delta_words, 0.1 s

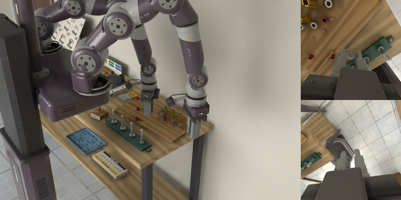R 151 770 1061, -1 100 0, 29 0 -96, 20. L -6 891 1385, 0 100 0, -24 0 -97, 24. Base. Camera 1749, 0 52 86, 100 0 0

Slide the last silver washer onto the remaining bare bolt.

R right 0 L left 10 up 7 near 52 tipaway 0 close 5 B500500500
